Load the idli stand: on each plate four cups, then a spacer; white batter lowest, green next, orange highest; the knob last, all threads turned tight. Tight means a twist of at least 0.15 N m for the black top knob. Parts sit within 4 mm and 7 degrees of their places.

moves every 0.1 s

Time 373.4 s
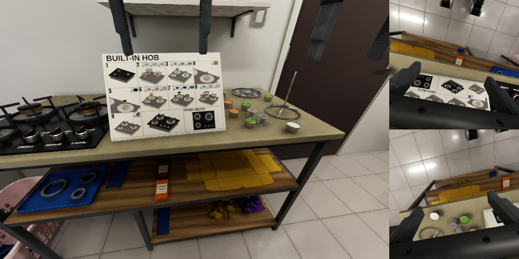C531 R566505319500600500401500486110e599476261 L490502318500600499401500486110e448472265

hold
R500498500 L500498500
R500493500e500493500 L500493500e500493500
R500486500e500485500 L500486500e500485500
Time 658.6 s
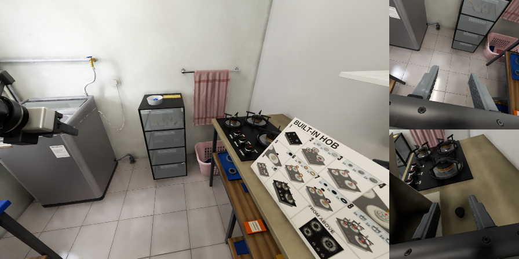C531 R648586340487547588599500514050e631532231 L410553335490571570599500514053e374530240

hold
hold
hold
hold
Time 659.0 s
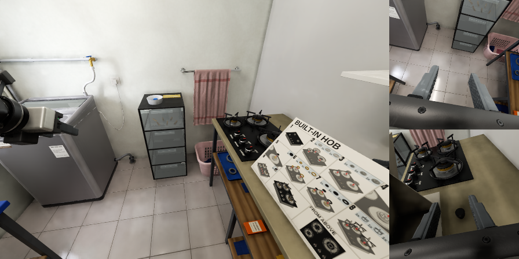C531 R648586340487547587599500514050e631532230 L410553335490571570599500514053e374530240

hold
R500502500 L500502500
R500507500e500507500 L500507500e500507500
R500513500e500514500 L500513500e500514500
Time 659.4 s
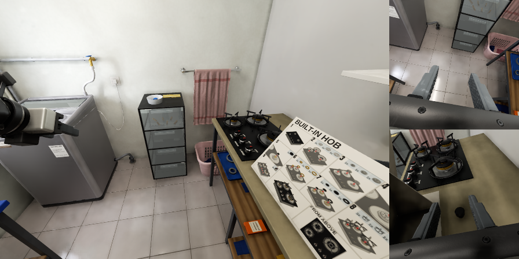C531 R648587340487547587599500514050e631531231 L410553335490571570599500514053e374529240

R500519500e500520500 L500519500e500520500
R500524500e500523500 L500524500e500523500
R500529500e500526501 L500529500e500525499
R500527500e500525501 L500528500e500524499
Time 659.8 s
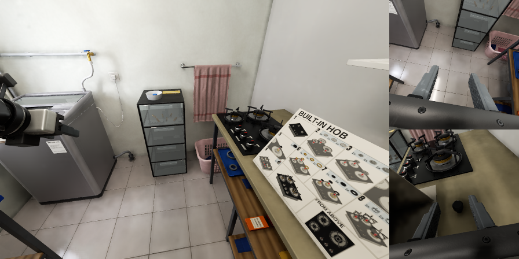C531 R648588340487547587599500514050e631531231 L410555335490571570599500514053e374529240

R500523500e500523500 L500523500e500523500
R500523500e500523500 L500521500e500523500
R500522500e500523500 L500522500e500523500
R500523500e500523500 L500523500e500523500
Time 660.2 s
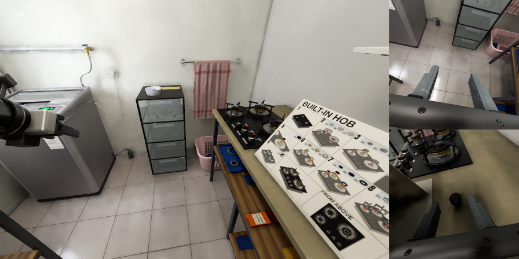C531 R648587340487547587599500514050e631531231 L410554335490571570599500514053e374529240

R500523500e500523500 L500523500e500523500
R500523500e500523500 L500523500e500523500
R500522500e500523500 L500522500e500523500
R500522500e500523500 L500522500e500523500
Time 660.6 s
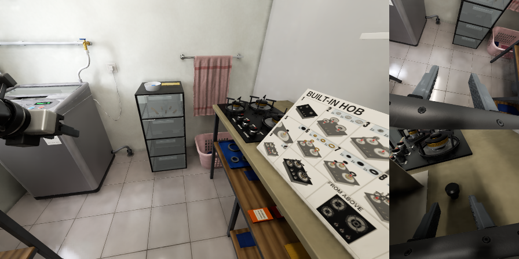C531 R648587340487547587599500514050e631531231 L410554335490571570599500514053e374529240

R500520500e500521499 L500520500e500522501
R500514500e500517499 L500514500e500519501
R500507500e500509499 L500507500e501510501
hold
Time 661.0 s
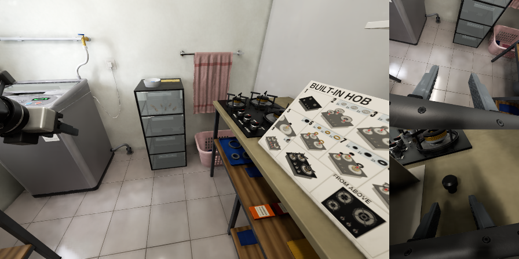C531 R648586340487547587599500514050e631532230 L410553335490571570599500514053e374530240

hold
L500501500
hold
hold
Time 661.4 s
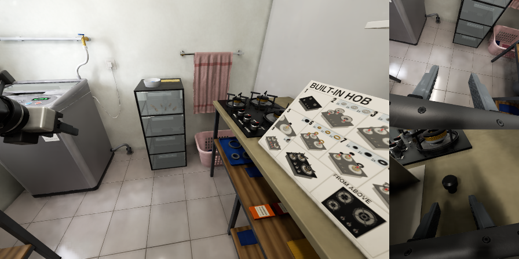C531 R648586340487547587599500514050e631532230 L410553335490571570599500514053e374530240

R499499503499499500500
R498496509499497500500
R497492517498495500500
R495489524496493499500
